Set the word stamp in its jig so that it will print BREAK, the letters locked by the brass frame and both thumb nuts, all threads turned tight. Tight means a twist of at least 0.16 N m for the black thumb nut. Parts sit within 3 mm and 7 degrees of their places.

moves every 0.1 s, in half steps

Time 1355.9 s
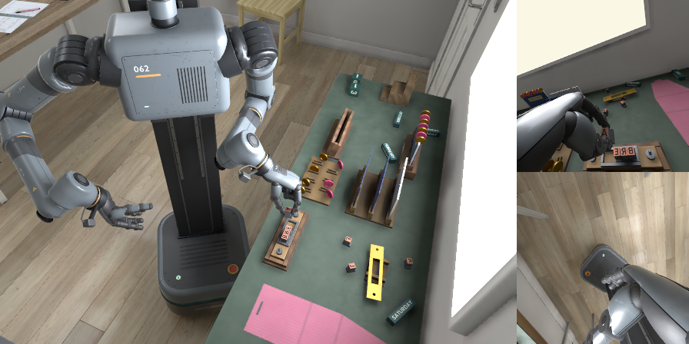C548 R420721410588540527456589512096t517487622i529606623m506607625r482607621e329668459 L522712412512594469401513502003t517468623i525441625m506455563r486458556e502691514

L515496476
L516500470500498500500
L516502472498496500500e517514467
L511502483e520508479
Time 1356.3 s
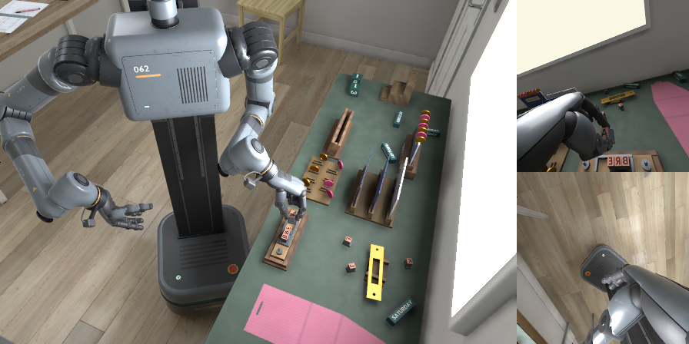C548 R420721410588540527456589512096t517487622i529606623m506607625r482607621e329668459 L526712406512594469401512500003t517468623i525441625m506455563r486458556e503694507

Le509502494
L500498502500500498500
hold
hold
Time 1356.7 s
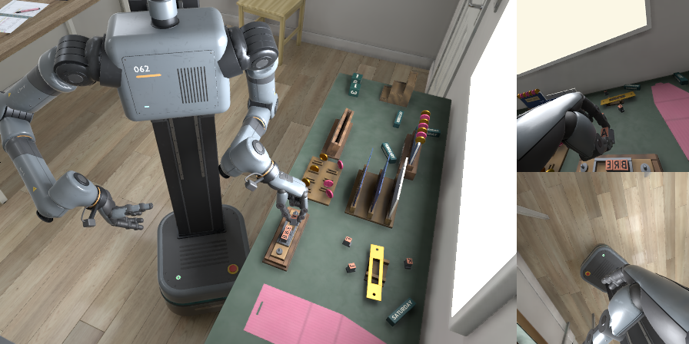C548 R420721410588540527456589512096t517487622i529606623m506607625r482607621e329668459 L526712406513594468401513499003t517468623i525441625m506455563r486458556e505695506

B499500500
B490500500
L500500500 B475500500
B464500500
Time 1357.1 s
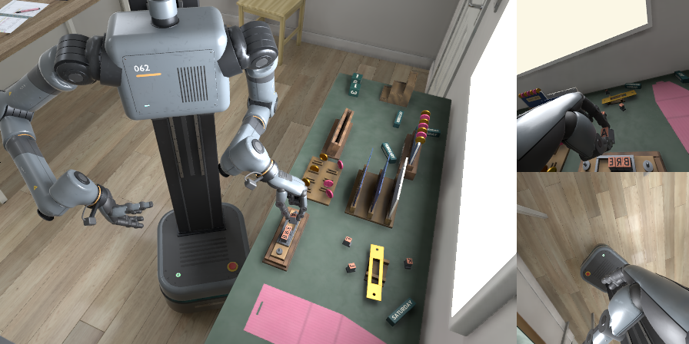C548 R419722413588540527456589513096t517487622i529606623m506607625r482607621e328668464 L526712409512594469401513499003t517468623i525441625m506455563r486458556e504695511

B462500500
B469500500
B485500500
hold
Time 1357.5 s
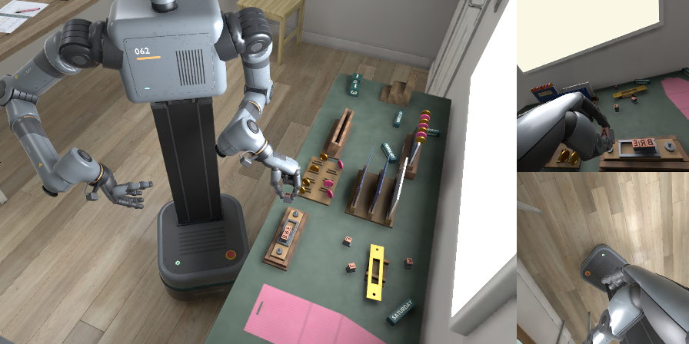C548 R416721429588540526456589511096t517487622i529606623m506607625r482607621e326668477 L522711425513594468401513499003t517468623i525441625m506455563r486458556e501695524

hold
hold
hold
hold
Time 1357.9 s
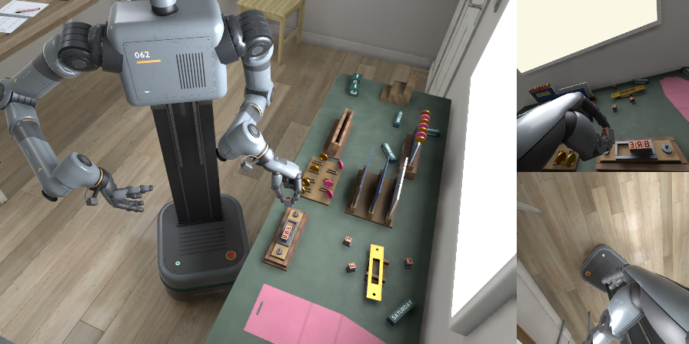C548 R416721426588540527456589512096t517487622i529606623m506607625r482607621e326668476 L523712422513594468401513499003t517468623i525441625m506455563r486458556e501695523

hold
hold
L501500506502500502500
L501496520502498502500
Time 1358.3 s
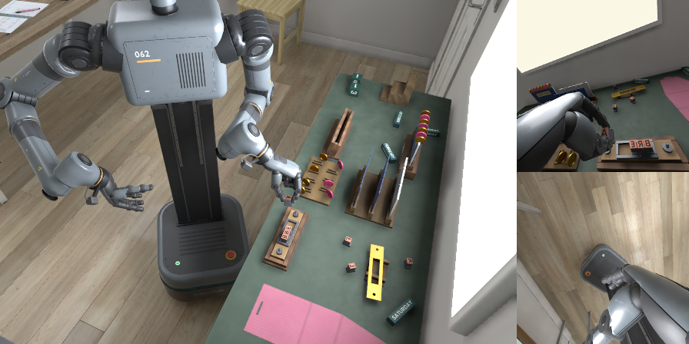C548 R416721426588540527456589512096t517487622i529606623m506607625r482607621e326668476 L523712423512594469401513499003t517468623i525441625m506455563r486458556e501694524

L502498528
L502502526500498498500
hold
L498502502
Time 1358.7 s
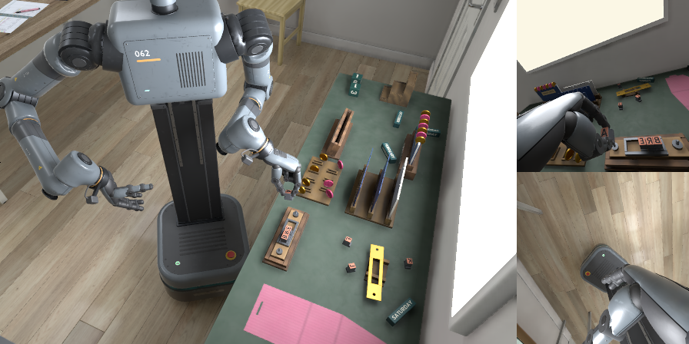C548 R416721427588540526456589512096t517487622i529606623m506607625r482607621e326668476 L523712428513594469401513498003t517468623i525441625m506455563r486458556e501692529

hold
hold
B501500500
B510500500
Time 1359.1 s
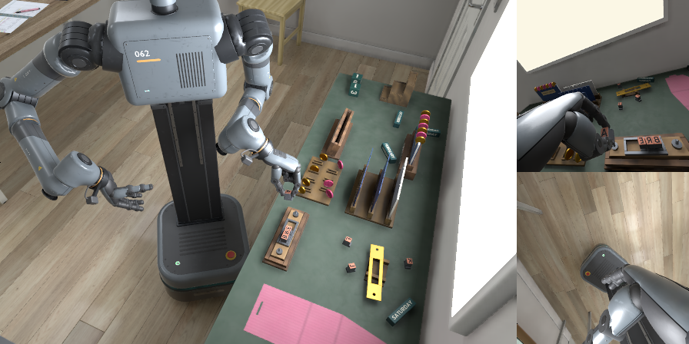C548 R416721427588540526456589512096t517487622i529606623m506607625r482607621e326668476 L523712428513594469401513498003t517468623i525441625m506455563r486458556e501692528

B525500500
B537500500
B539500500
B530500500
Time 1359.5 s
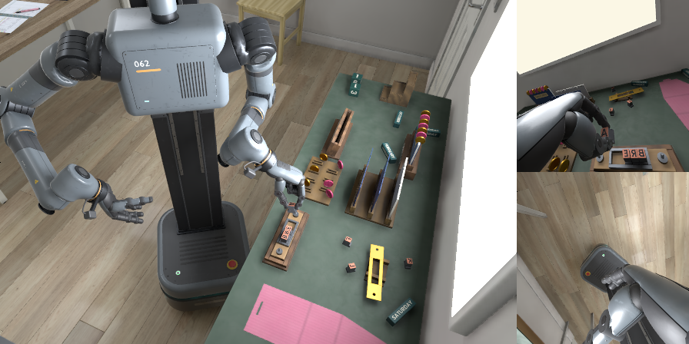C548 R419721413588540526456589512096t517487622i529606623m506607625r482607621e328668463 L526712414513594469401513498003t517468623i525441625m506455563r486458556e503692515

B514500500
hold
hold
hold
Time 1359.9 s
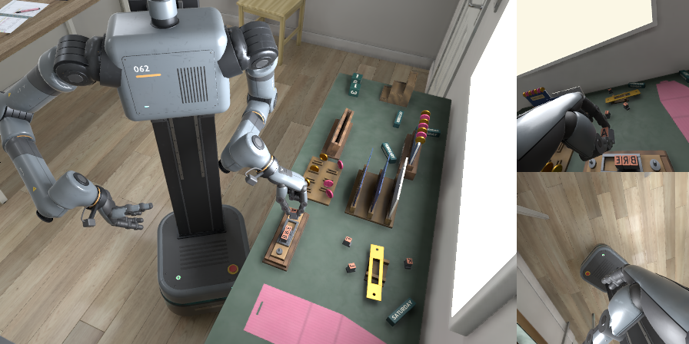C548 R419721411588540526456589512096t517487622i529606623m506607625r482607621e329668459 L526711412513594469401513498003t517468623i525441625m506455563r486458556e504692511

hold
hold
hold
hold
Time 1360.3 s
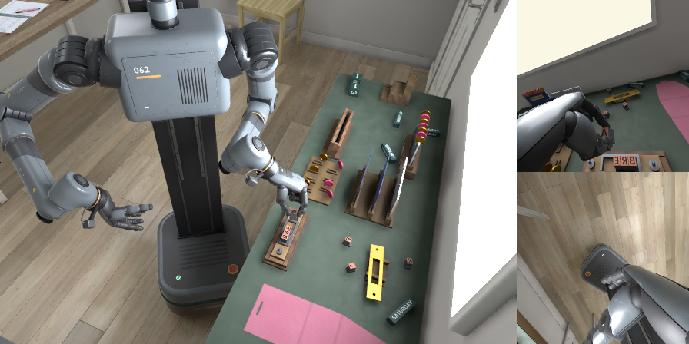C548 R420721409588540527456589512096t517487622i529606623m506607625r482607621e329668459 L526712411513594470401513498003t517468623i525441625m506455563r486458556e504692511

hold
hold
L490498490500504502500
L476498483500508502500
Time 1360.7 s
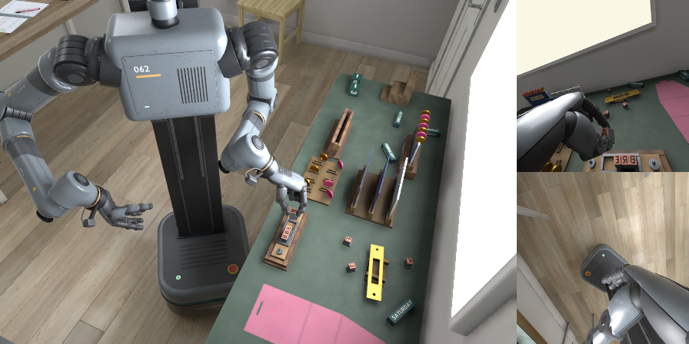C548 R420721410588540526456589512096t517487622i529606623m506607625r482607621e329668459 L525712410512594469401513499003t517468623i525441625m506455563r486458556e504693511

L471500482500510500500
L474502483500510500500
L483502489
L495500495500502500500
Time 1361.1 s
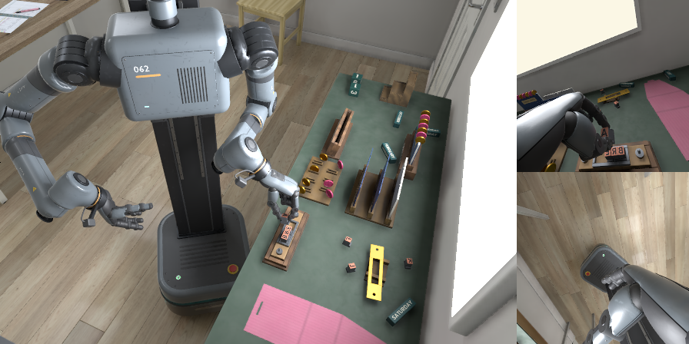C548 R420721410588540526456589512096t517487622i529606623m506607625r482607621e329668459 L520712407510594469401512505003t517468623i525441625m506455563r486458556e503694509

hold
hold
L500500502 B500500501
B500500511
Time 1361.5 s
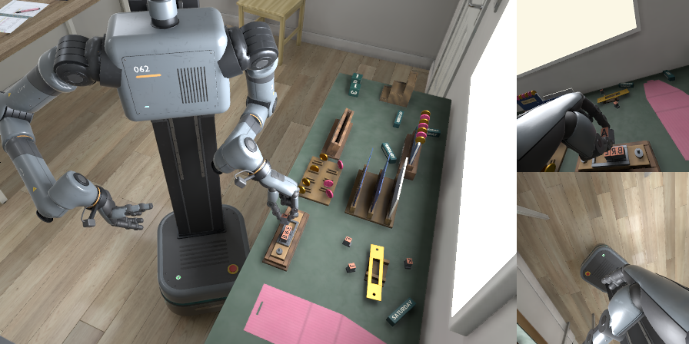C548 R420721410588540527456589512096t517487622i529606623m506607625r482607621e329668459 L520712407510594469401513506003t517468623i525441625m506455563r486458556e503694509

B500500529
R502500500 B500500546
L504500501 B500500552
B500500547
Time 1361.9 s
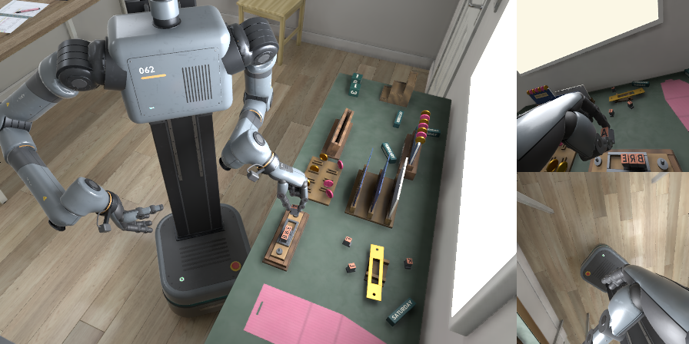C548 R429721408584540537455589507096t517487622i529606623m506607625r482607621e333668446 L529712417514594470401513494003t517468623i525441625m506455563r486458556e500694516

B500500532
L498500500
L496500499
hold
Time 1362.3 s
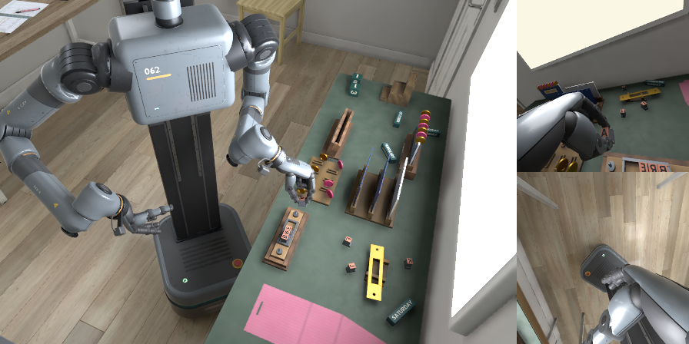C548 R433721407582540542455589504096t517487622i529606623m506607625r482607621e335668440 L532712422515594471401512488003t517468623i525441625m506455563r486458556e498694519

hold
hold
hold
hold
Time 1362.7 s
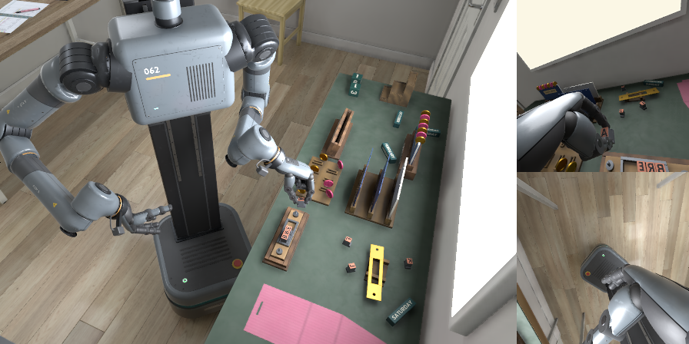C548 R433721407582540541455589504096t517487622i529606623m506607625r482607621e335668440 L532712422515594471401512489003t517468623i525441625m506455563r486458556e498694519

L500500502
L505498511500498500500
L509496521500494500500
L512498524500494500500
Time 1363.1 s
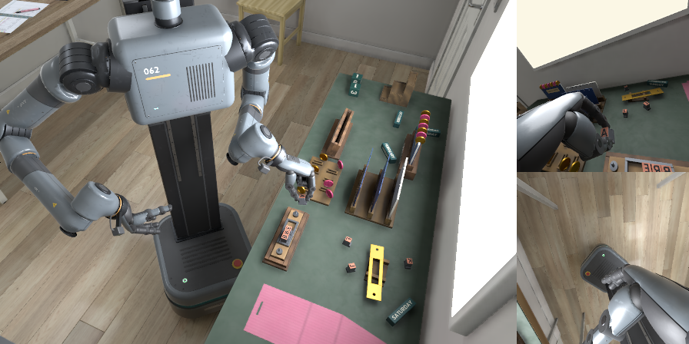C548 R433721407582540541455589504096t517487622i529606623m506607625r482607621e335668440 L533711425516594471402512486003t517468623i525441625m506455563r486458556e498693521

L512502524500494498500
L507502515
hold
hold
hold
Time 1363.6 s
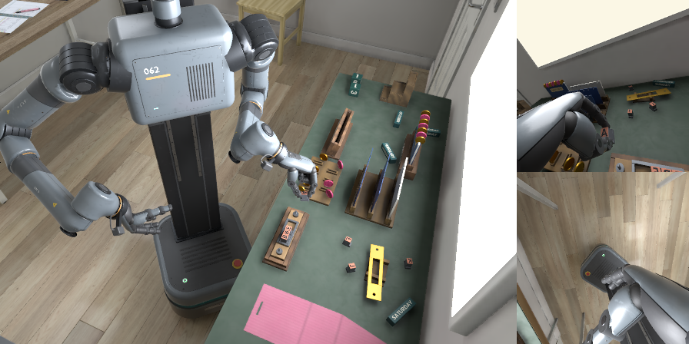C548 R433721407582540541455589504096t517487622i529606623m506607625r482607621e335668440 L535712427517594471402513484003t517468623i525441625m506455563r486458556e497691524

hold
B500500498
B500500488
B500500471
R498500500 L498500498 B500500455
